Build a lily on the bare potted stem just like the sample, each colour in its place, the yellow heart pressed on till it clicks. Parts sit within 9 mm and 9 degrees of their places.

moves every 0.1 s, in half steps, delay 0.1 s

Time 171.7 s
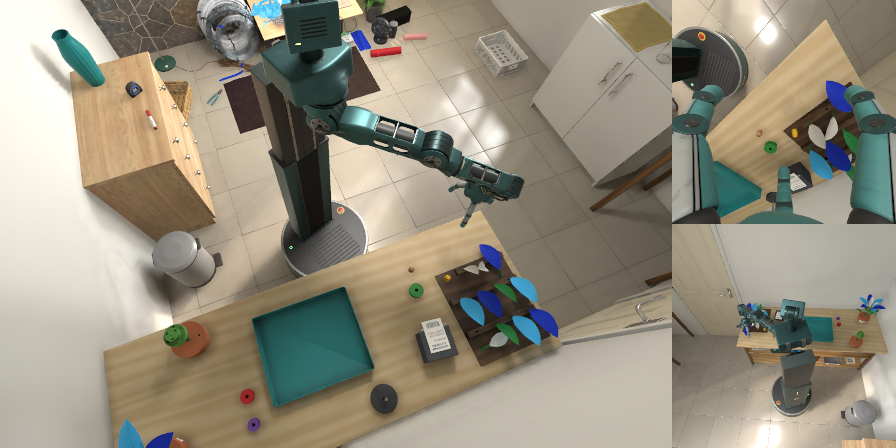C566 R620801394500600500563500422148t500416653i573542653m427542653e572723400

hold
B505500496
B517500486
B532499473
R504504489 B545498462
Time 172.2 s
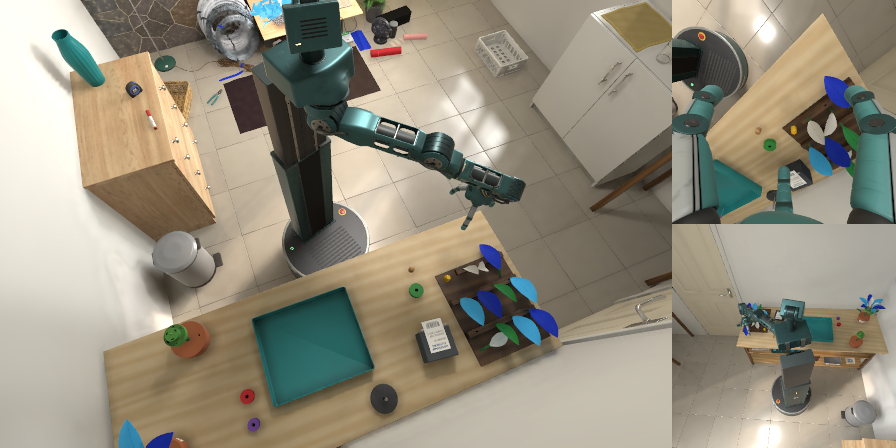C566 R622800385500600499560499420148t500416653i573542653m427542653e575723392

B553498457
B554498457
B548498461
B537499469
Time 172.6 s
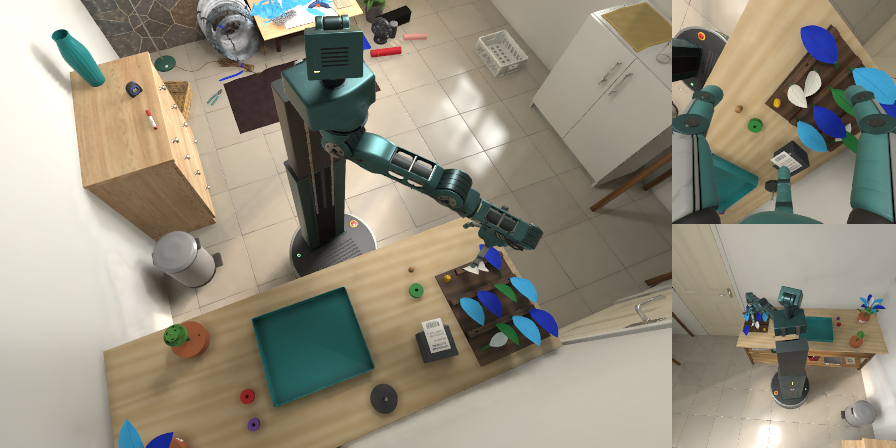C566 R627801346500600501549501413148t500416653i573542653m427542653e580723362

B521499483
R496494514
hold
hold
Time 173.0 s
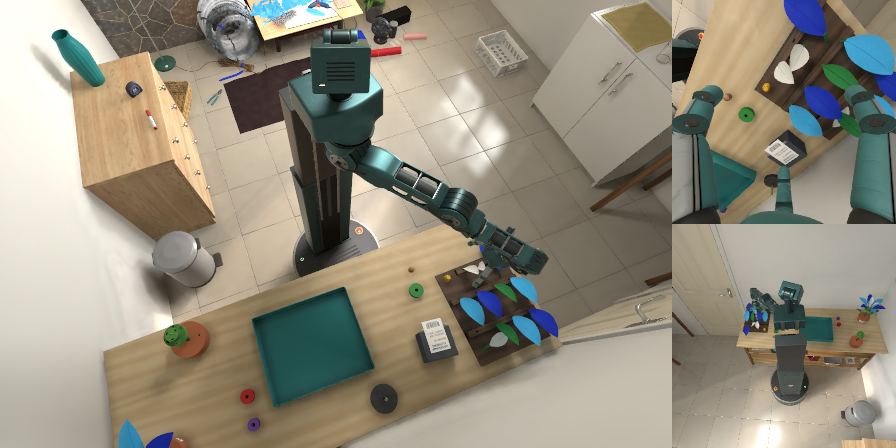C566 R627801339500600500547500412148t500416653i573542653m427542653e581723354

hold
hold
hold
hold
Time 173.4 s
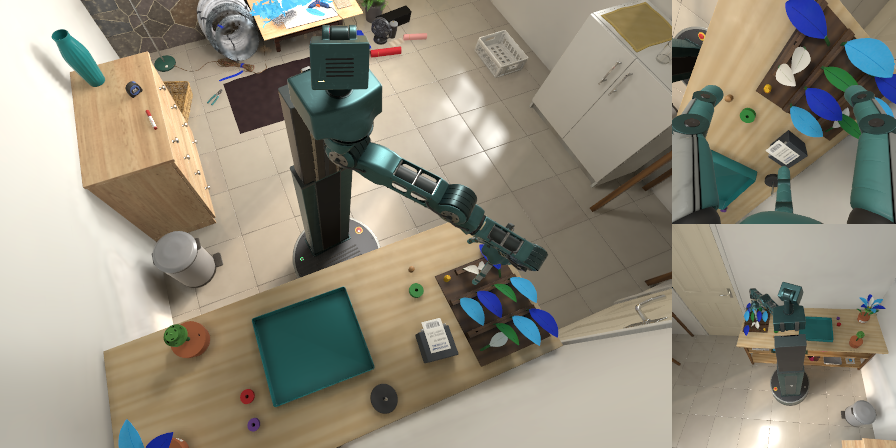C566 R627801338500600500547500412148t500416653i573542653m427542653e581723355

hold
hold
hold
E506500
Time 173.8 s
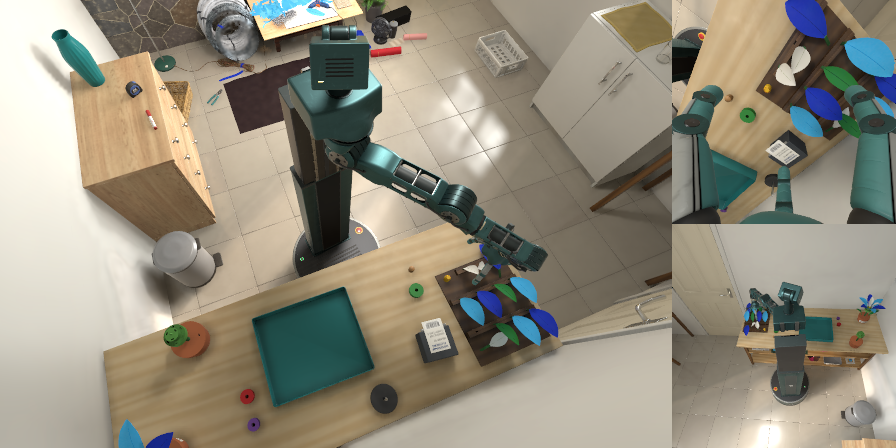C566 R627800339500600500547500412148t500416653i573542653m427542653e581723355

E525498
E554495
E587492
E617489
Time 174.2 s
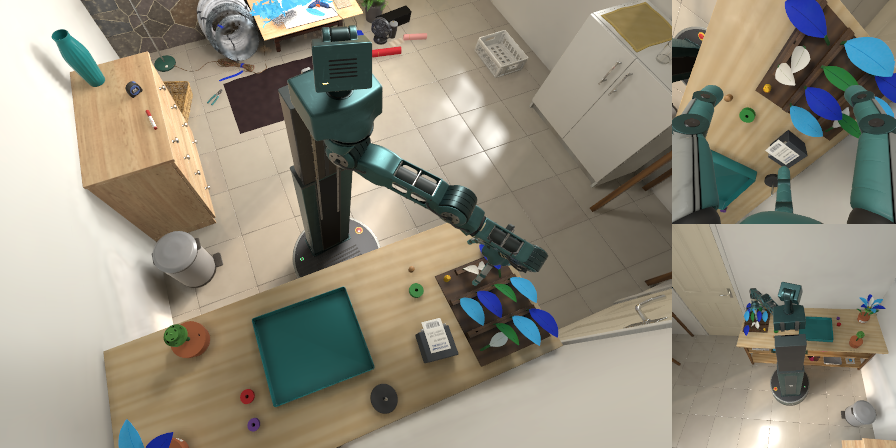C566 R627801339500600500547500412148t500416653i573542653m427542653e581723355

E638488
E649487
E648487
E635488
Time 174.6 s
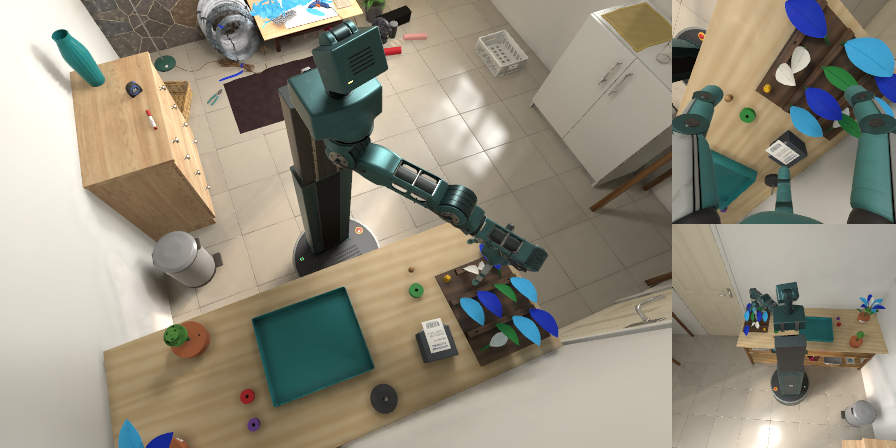C566 R627801339500600500547500412148t500416653i573542653m427542653e581723355

E611490
E578493
hold
hold
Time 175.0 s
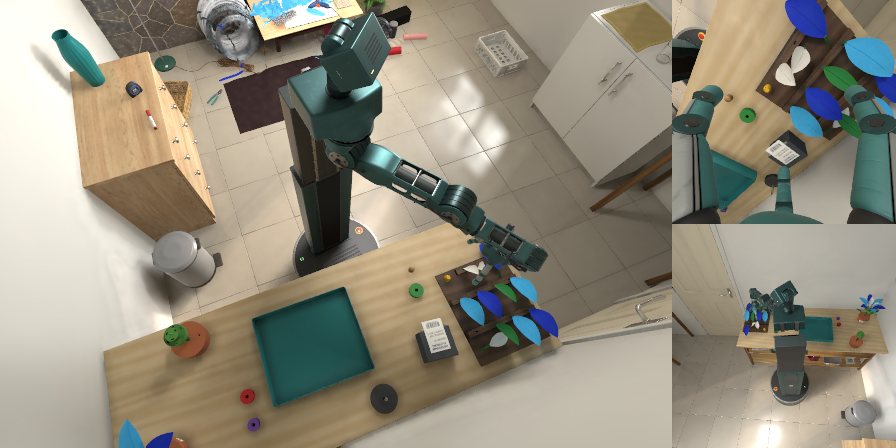C566 R627801339500600500547500412148t500416653i573542653m427542653e581723355

hold
hold
hold
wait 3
R500504496499500498500
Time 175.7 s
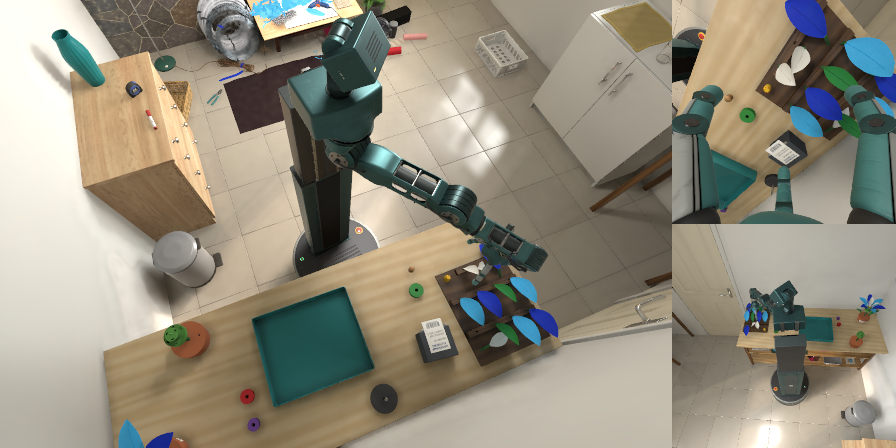C566 R627801339500600500547500412148t500416653i573542653m427542653e581723355

R505512490500500494500
R506522483500498489500
R508530476501498485500
R509538467499498481500e479564484
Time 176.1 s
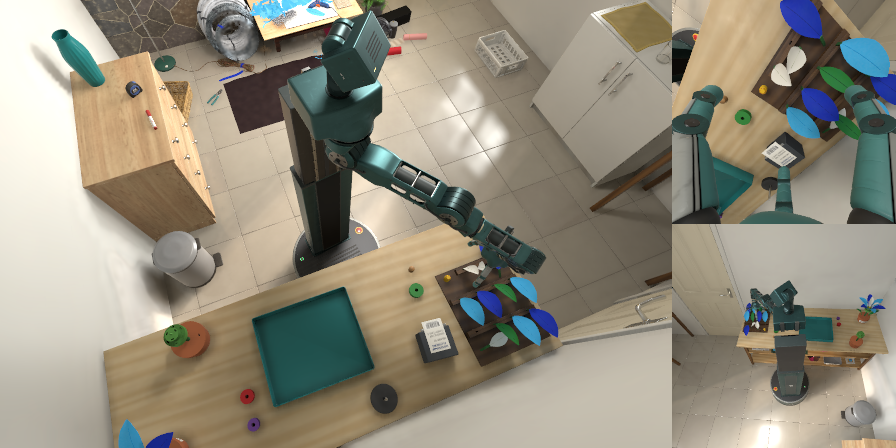C566 R628804336506600500547497412148t500416653i573542653m427542653e579726353

R509544460498496477500e472584487
R506548459497496475500e464580488
R502548459496496472500
R497548456495496470500
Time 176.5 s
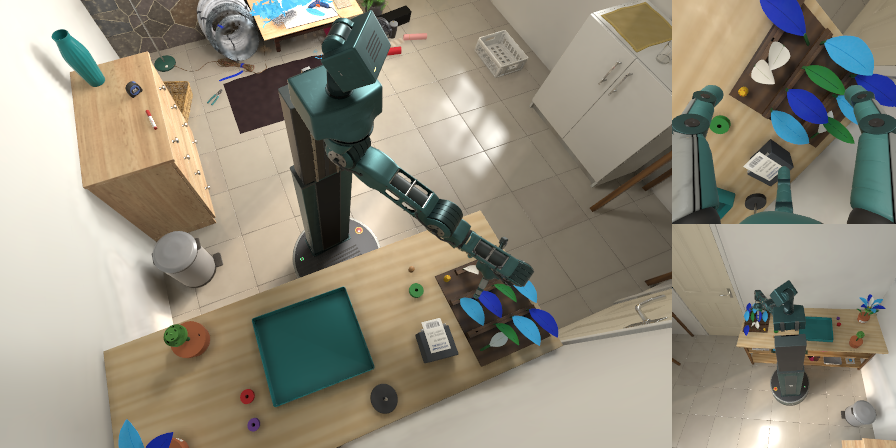C566 R630813328522597499548488413148t500416653i573542653m427542653e572744350

R489544459493494469500
R484540463491494469500
R476536469491494469500
R473528474490492472500
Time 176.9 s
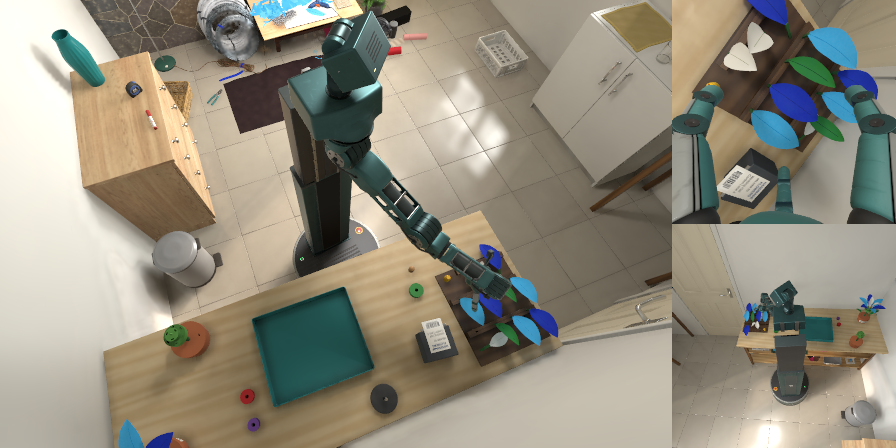C566 R628822320544590496548473416148t500416653i573542653m427542653e560762350

R469522480488492474500
R469516486487494477500
R469512492488496479500
R473508495491496482500
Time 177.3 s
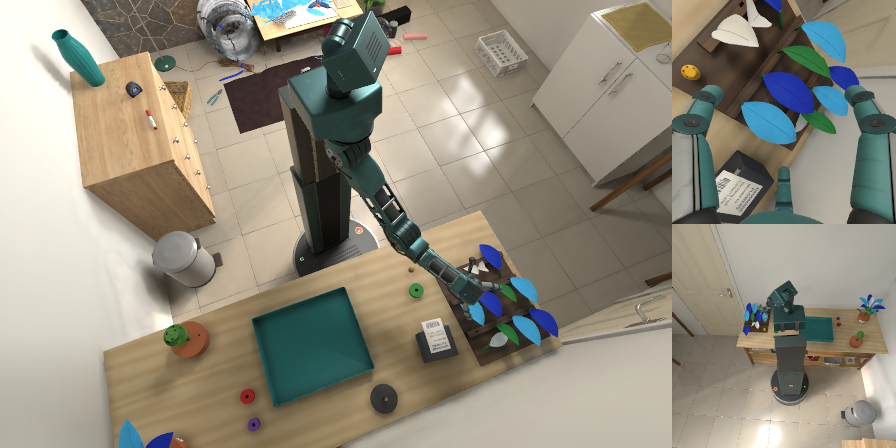C566 R622826315560579492545457422148t500416653i573542653m427542653e548775355

R476504498493496486500
R482502498494498489500
R489500500495498493500
R496500500
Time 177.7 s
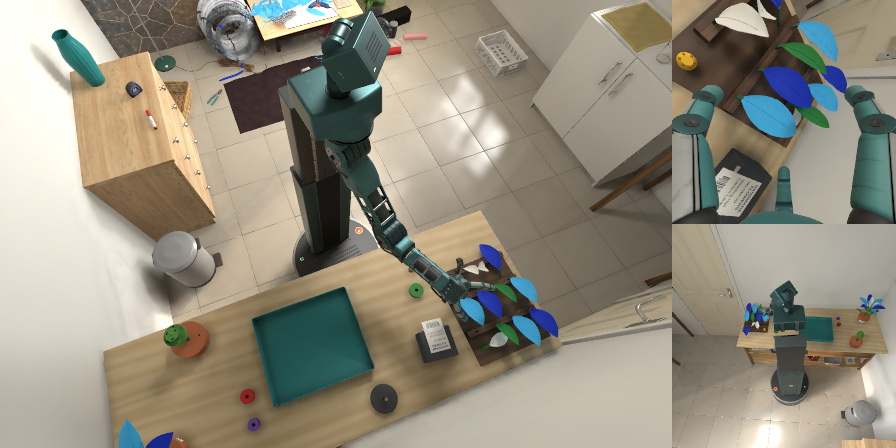C566 R618827315568573489542449425148t500416653i573542653m427542653e542781358

hold
hold
hold
R495506498493498488500t500504500i497498500m503498500
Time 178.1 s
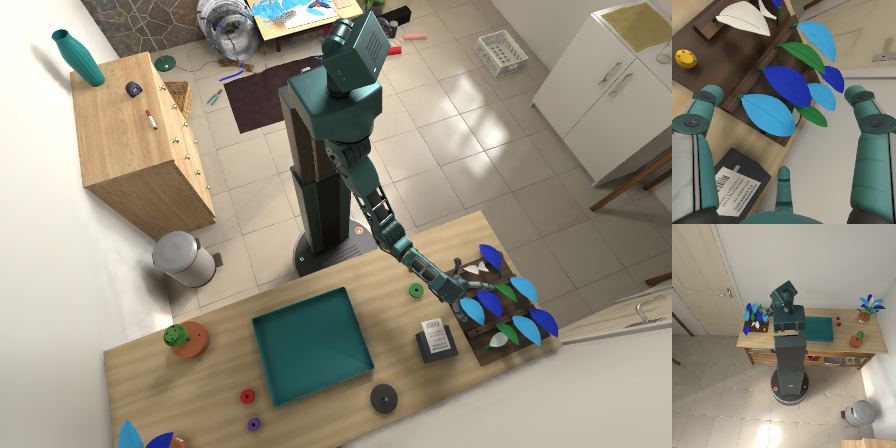C566 R617827315568572489543448426148t500416653i573542653m427542653e542781358

R489510498488494474500t500509500i492495500m508495500
R482510498482492464500t500512500i490494500m510494500
R478506499476492458500t500510500i491495500m509495500
R479506501472492453500t500507500i491495500m509495500
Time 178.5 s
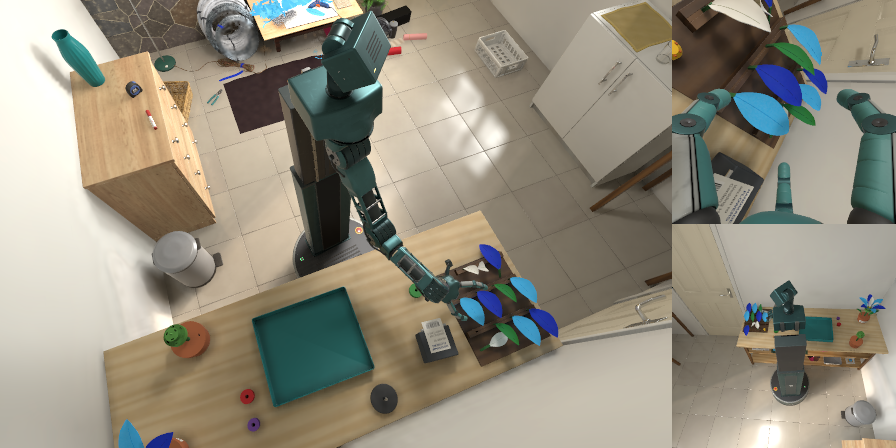C566 R615828314584552485531430435128t500428653i563536653m437536653e532788364

R481506501469492452500t500505500i491495500m509495500
R482508498471494457500t500505500i491495500m509495500
R483508495474498465500t500506500i491495500m509495500
R483508495475502473500t500507500i490495500m509495500
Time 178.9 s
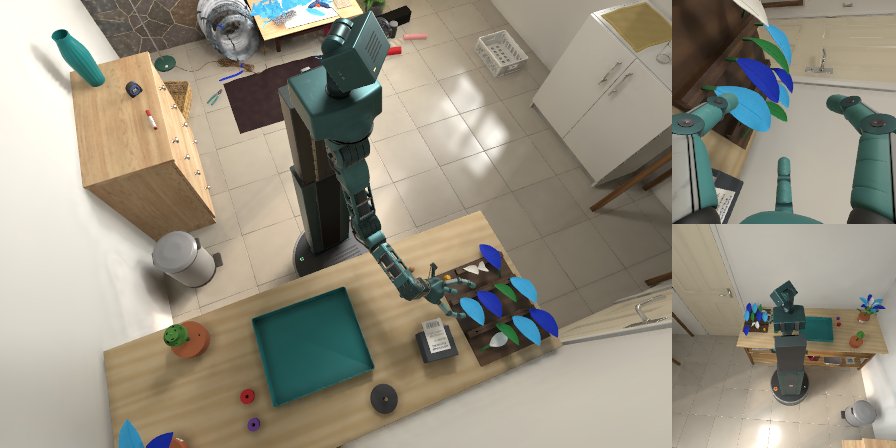C566 R611829314596519482509412453108t500434653i553530653m447530653e523794372

R481508494478504480500t500508500i490494500m510494500
R482508496482504485500t500508500i490494500m510494500
R484508497485504488500t500508500i490494500m510494500
R490504497t500508500i490494500m510494500
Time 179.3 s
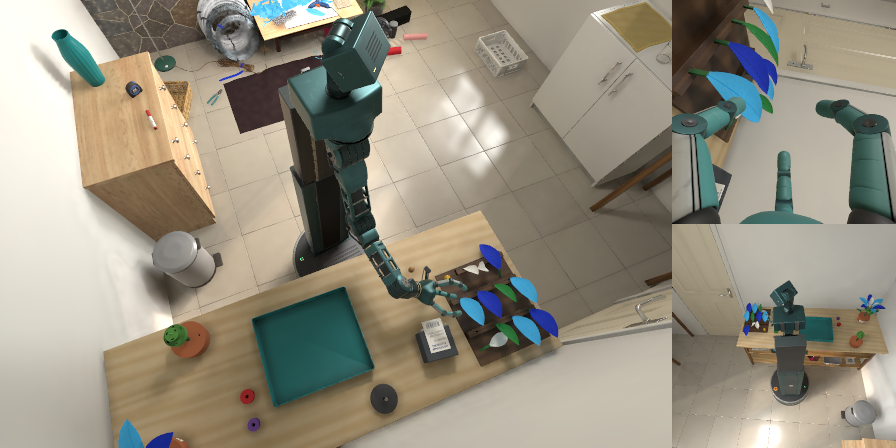C566 R607830313597504477496406466084t500444653i541524653m459524653e519795376

R496502500499502498500t500508500i489494500m511494500
R500500500t500510500i489494500m511494500
Rt500512500i489494500m511494500
Rt500512500i489494500m511493500
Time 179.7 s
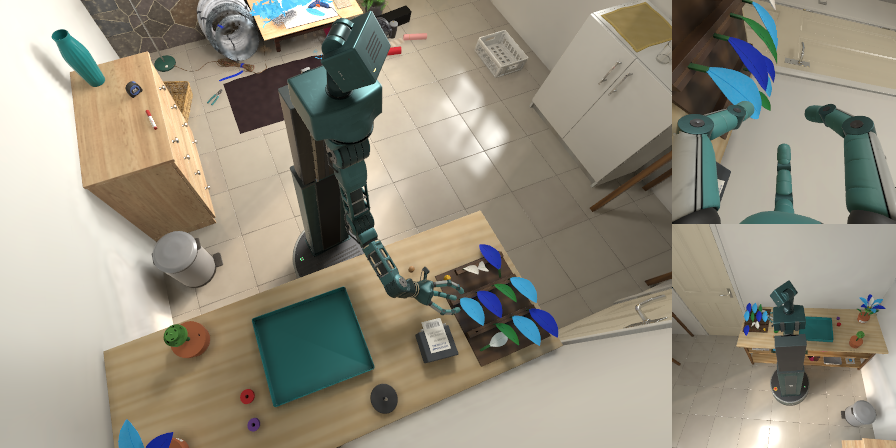C566 R607830312597503476495406467058t500456653i529517653m471517653e519796376

Rt500513500i489493500m511493500
Rt500513499i495497499m505497499
Rt500513499i494497499m506497499
Rt500513500
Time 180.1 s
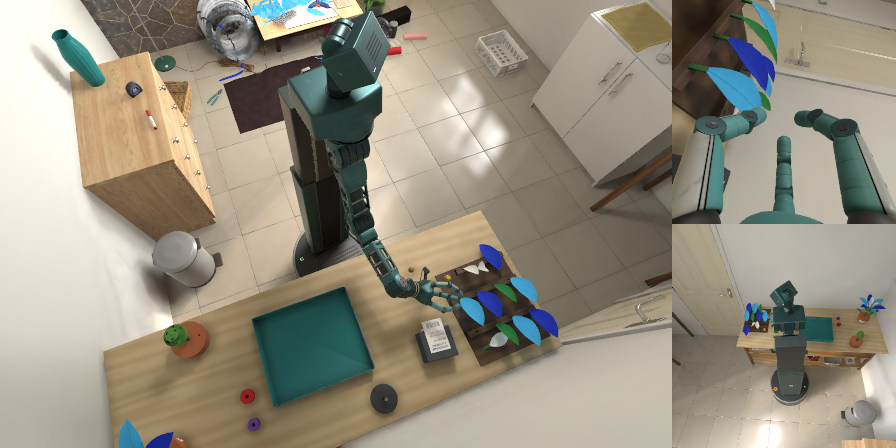C566 R607830313597503476495406467033t500472652i520511652m480511652e519796376

R500502500t500503499i494496498m507496498
R500512500t500499500i500500501m500500501e500512500
R500528500t500503500i500500501m500500501e500528500
R500542500t500509498i493496497m507496497e500540500
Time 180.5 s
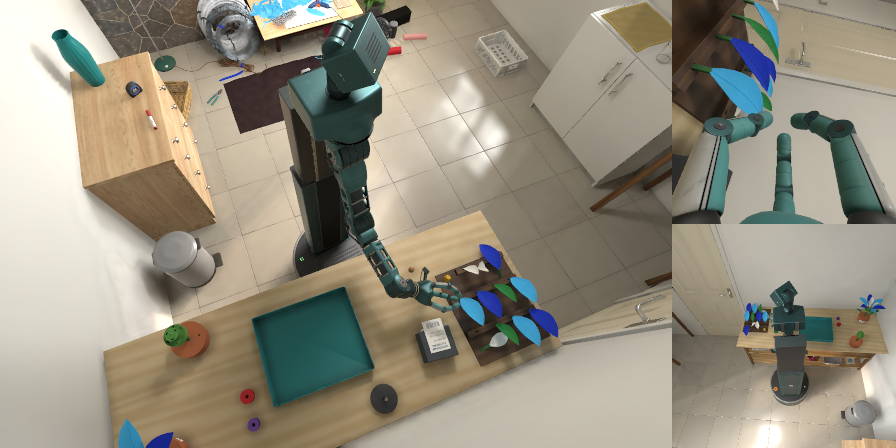C566 R607833313597503476495406467025t500476652i517510652m483510652e519798376

R500552500t500500501i499500500m499500500e502542499
R500552500t500501500i501500500m499501500e501542497
R500546500t500499501e500542500
R500540500e500542500
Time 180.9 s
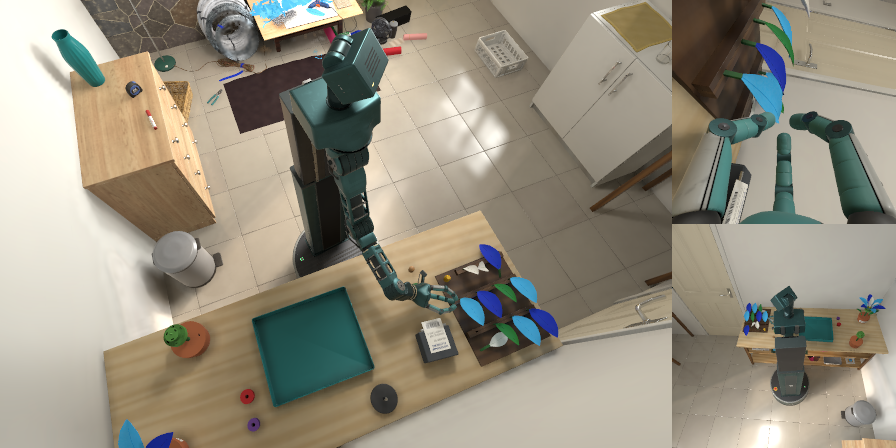C566 R607844313597503476495406467021t500480652i516509652m484509652e519807376

R500538500e500542500
R500534500e499542503
R500522500e498538505
hold
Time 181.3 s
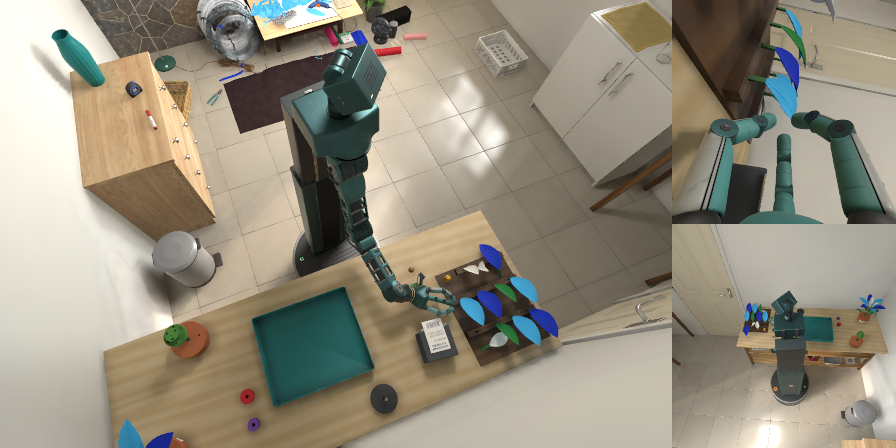C566 R607851313597503476495406467022t500481652i516510652m483510652e519816376

hold
hold
hold
R500502500
R508502497
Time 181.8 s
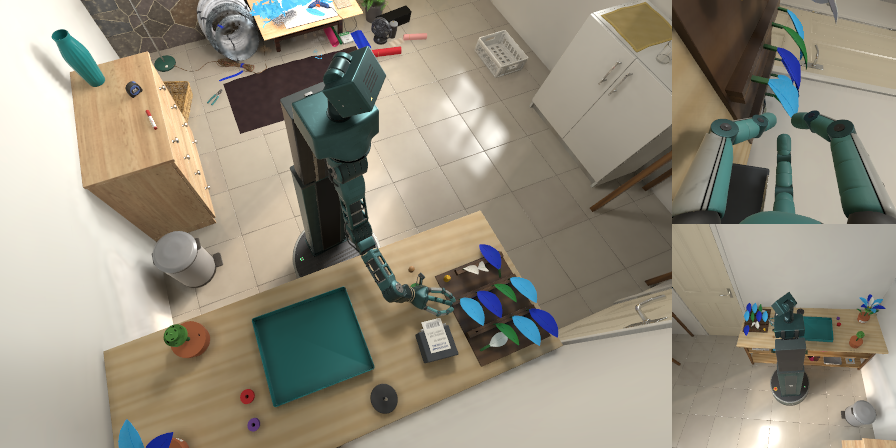C566 R607851313597503476495406467022t500481652i516510652m483510652e519817376

R521502494
R533502492
R537502491
R533500492
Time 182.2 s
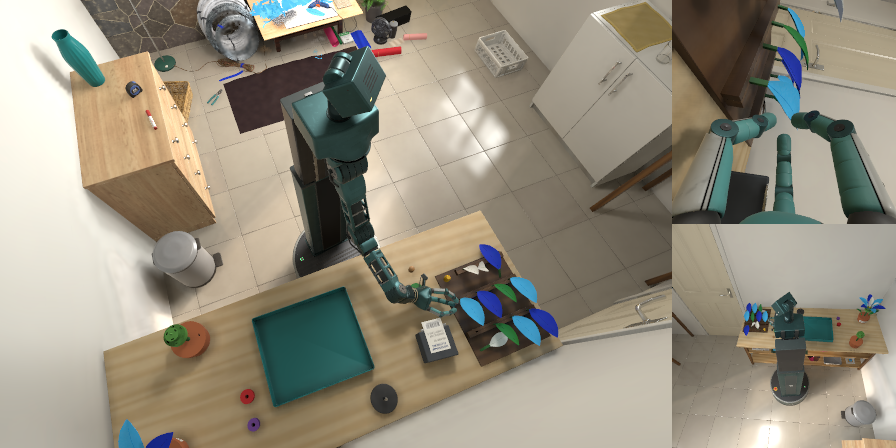C566 R612851311597503476495406467022t500481652i516510652m483510652e522815373

R527500492
R519500495
R514500497
R508502499
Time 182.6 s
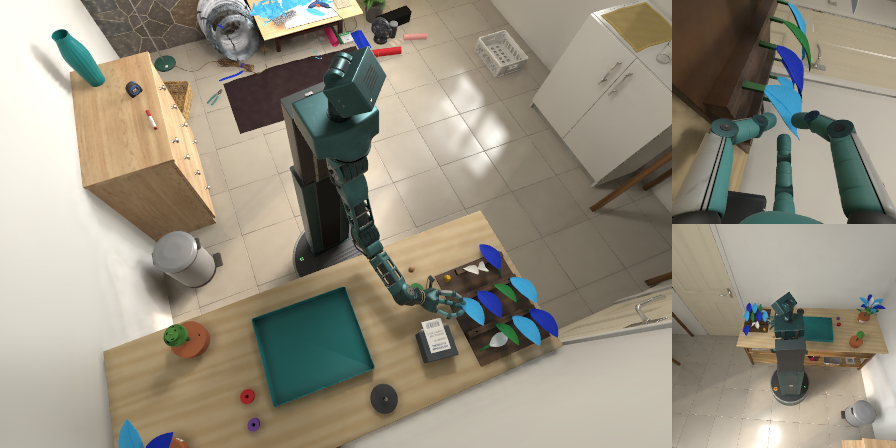C566 R617851310597503476495406467022t500481652i516510652m483510652e525813370

R504500499
R502498499499500498500
hold
hold
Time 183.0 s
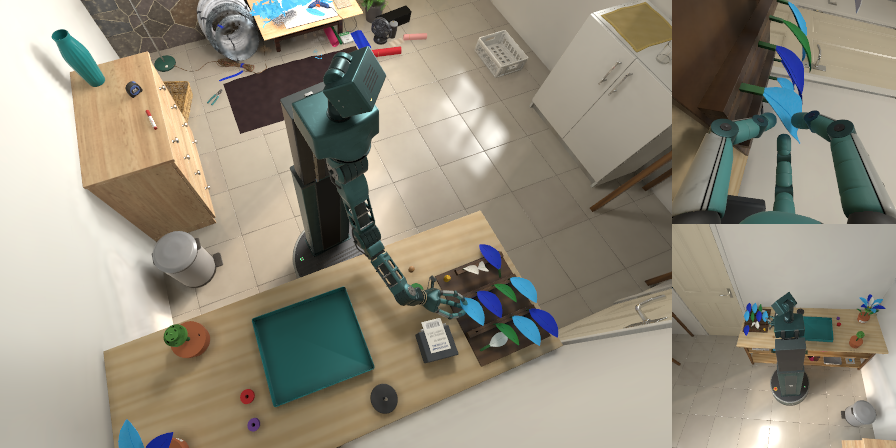C566 R618851310597503476494406467022t500481652i516510652m483510652e526813370

Rt500504500i496498500m504498500
hold
Rt500505500
Rt500505500i496498500m504498500
